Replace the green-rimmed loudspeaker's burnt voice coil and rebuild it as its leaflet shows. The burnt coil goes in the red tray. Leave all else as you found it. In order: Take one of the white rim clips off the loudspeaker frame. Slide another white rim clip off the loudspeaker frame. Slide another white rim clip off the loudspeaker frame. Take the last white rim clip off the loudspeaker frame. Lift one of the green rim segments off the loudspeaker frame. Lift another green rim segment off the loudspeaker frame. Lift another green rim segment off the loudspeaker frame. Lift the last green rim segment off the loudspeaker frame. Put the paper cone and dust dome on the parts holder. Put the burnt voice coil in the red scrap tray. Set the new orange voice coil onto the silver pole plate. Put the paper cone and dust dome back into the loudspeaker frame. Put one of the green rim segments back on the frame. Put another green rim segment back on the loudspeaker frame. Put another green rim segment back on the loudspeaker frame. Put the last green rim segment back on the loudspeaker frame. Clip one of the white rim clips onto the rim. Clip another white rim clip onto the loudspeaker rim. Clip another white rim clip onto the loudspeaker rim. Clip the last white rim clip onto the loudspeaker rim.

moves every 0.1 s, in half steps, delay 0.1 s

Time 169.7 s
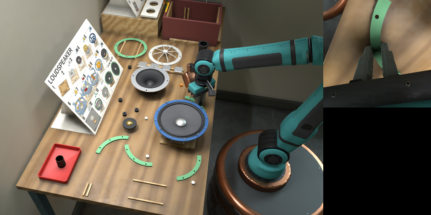C547 R547752494500600500417500444015

R500388479
R499372465
R496374445
R494388424
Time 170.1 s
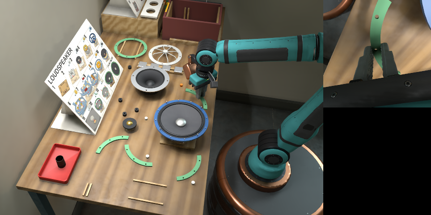C547 R546734490500600500417500444015

R491422397
R490456382
R491498397
R495526426
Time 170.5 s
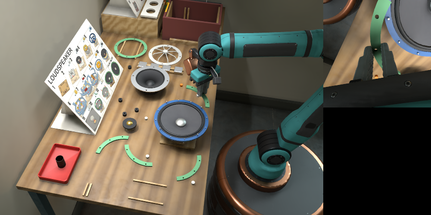C547 R545722474500600501417500444015

R499530461
R501520482
hold
hold
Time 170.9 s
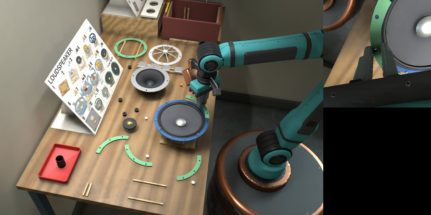C547 R544726467500600500417500444015

hold
R502506501500498500500
R502512501
R502518501
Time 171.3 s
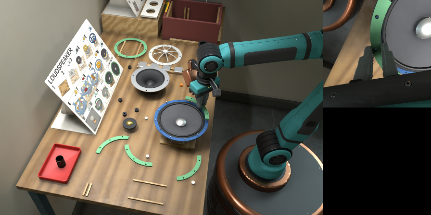C547 R544727467500600500418500443015

R501520498
R503518499
R503514499
hold
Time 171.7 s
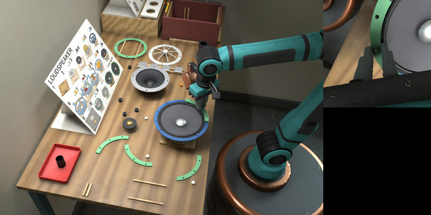C547 R544730467500600500418500443015

R500502500
hold
hold
hold
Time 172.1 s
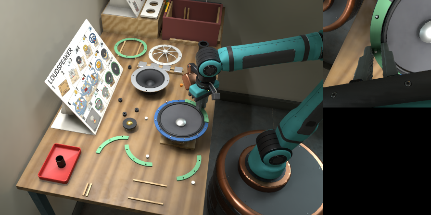C547 R544731467500600500418500443015

hold
R503498499500500500511
hold
hold
hold
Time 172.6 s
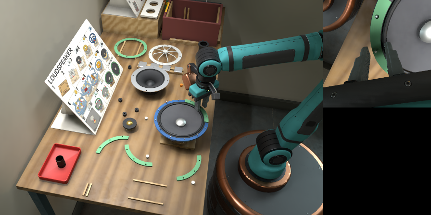C547 R544731467500600500418500443026

R503492499
R502482501
R484472496500492500500
R455470486500478500500
R419478478500460500500
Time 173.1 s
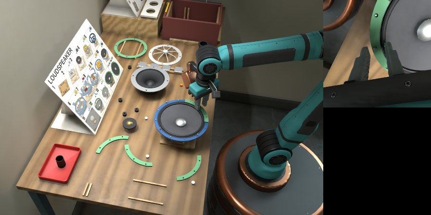C547 R542727466500600500420500440026

R389488469500444500500
R372494466500436500500
R364498461499432502500
R363500463499430502500
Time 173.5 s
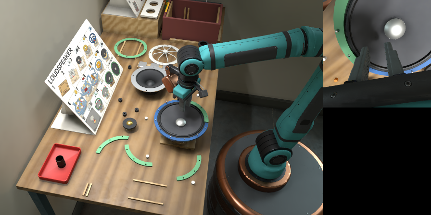C547 R522726460501600500445501416026

R363500463499430502500
R363506463499430502500
R363514463499432502500
R367528463499432502500
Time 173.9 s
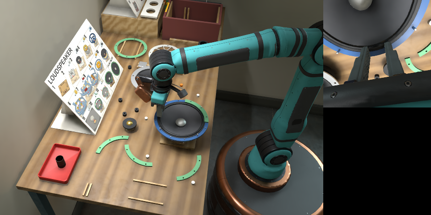C547 R498727454501600500483500401026

R371542465499434502500
R375554465499436502500
R377562466499438502500
R379566467499440502500
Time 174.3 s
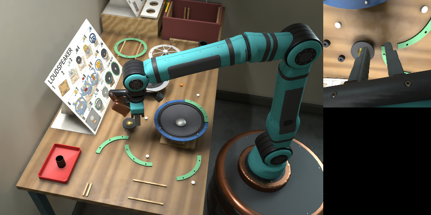C547 R476735448501600500521500402026

R379566467499440502500
R392564472499446502500
R416558479499458502500
R446544486499472502500
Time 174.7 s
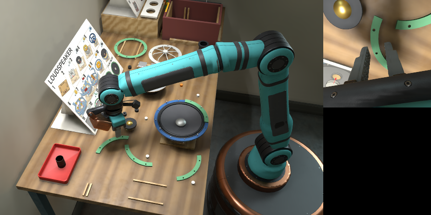C547 R457747443500600500551500414026

hold
R492508498
hold
hold
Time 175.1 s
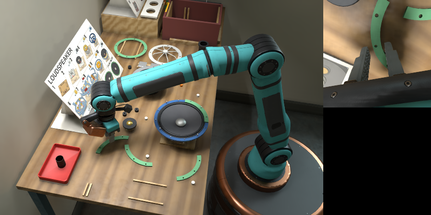C547 R454750442500600500556500417026

R500508500
R500518500
R502522501
R502518501
hold
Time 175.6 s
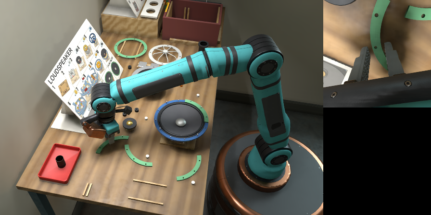C547 R454753441500600500556500417026

hold
hold
R502496501500500500474
hold
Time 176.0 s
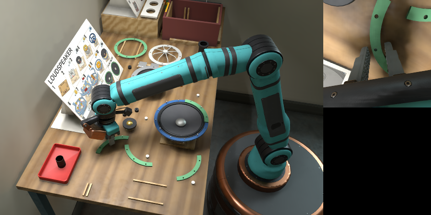C547 R454754441500600500556500417026

hold
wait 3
R504494502
R504486502
R505466503
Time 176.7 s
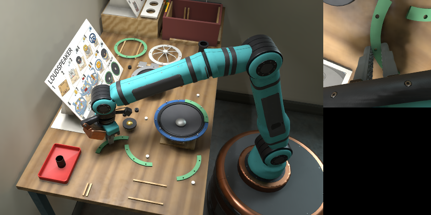C547 R454754441500600500556500417015

R509438505
R525416514
R544402524
R566404539
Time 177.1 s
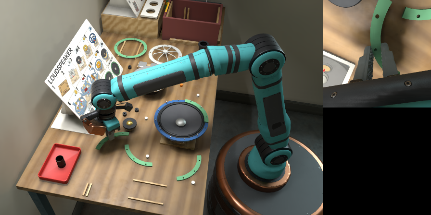C547 R456744442500600500556500417015

R583412548
R596426553
R602436556
R608450557
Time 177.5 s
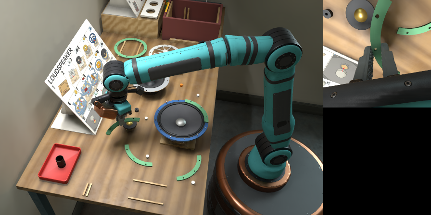C547 R469730450500600499556500417015

R610462561
R614476563
R616486564
R616494564
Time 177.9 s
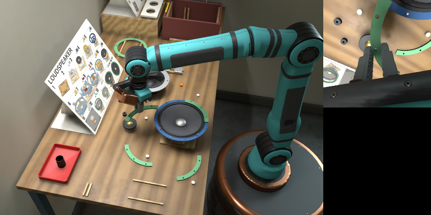C547 R487724460500600499556500417015

R616498562501498498500
R602502554
R580510542
R551514528
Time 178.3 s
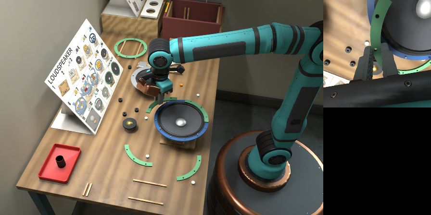C547 R506724470500600499556500417015

hold
hold
R504498500
hold
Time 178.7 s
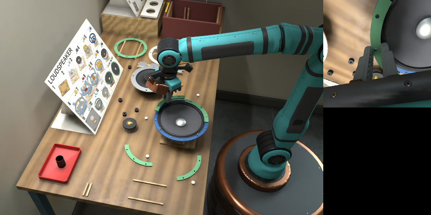C547 R510726473501600500556500417015

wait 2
R500506500499498502500
R500512500
R500518500
R503518499502498501500
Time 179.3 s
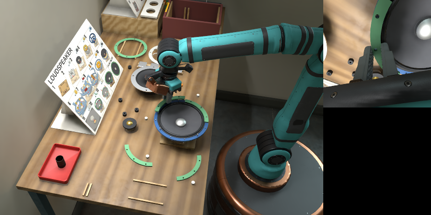C547 R510728473500600499557499418015

R503516499
R503512499
R502508501
hold
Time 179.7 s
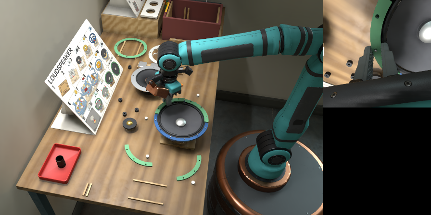C547 R510730473500600500558500418015

hold
hold
R502498501500500500511
hold
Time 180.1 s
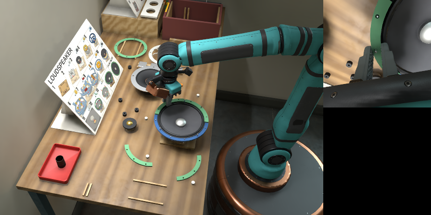C547 R510731473500600500558500418019

hold
hold
R503492499
R503482499
R507472483500498500500
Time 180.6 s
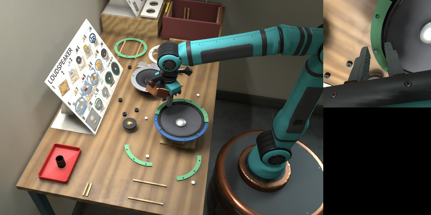C547 R510730473500600500558500418026

R518470455500496500500
R532476422500492500500
R543486393500488500500
R550494377500486500500
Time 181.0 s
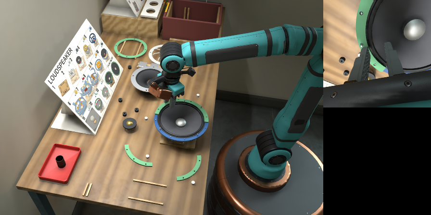C547 R514726462500600500561500421026

R555498368498486499500
R556498366498486499500
R556498366497486501500
R554498365497486501500
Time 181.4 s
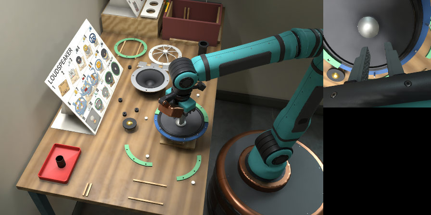C547 R523726440500600501567501426026

R554500365497486501500
R552514369498486499500
R551534375498486499500
R542566395498488499500
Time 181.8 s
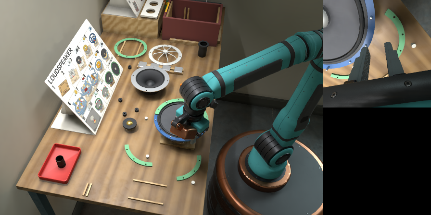C547 R531728419500600501573501432026

R531596423
R521608454498496499500
R512600479
R507574492
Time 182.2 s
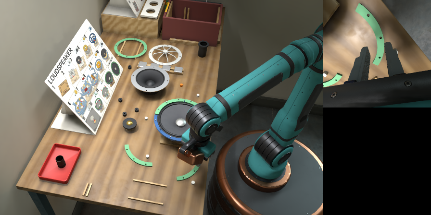C547 R535744408500600501575500434026

hold
hold
R502500501
hold
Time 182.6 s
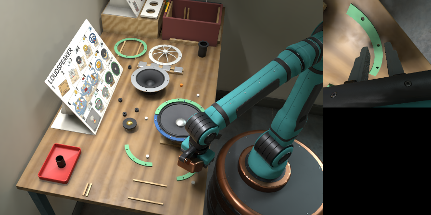C547 R536750408500600500575500434026

hold
R502510501
R502522501
R502524501
R502518501
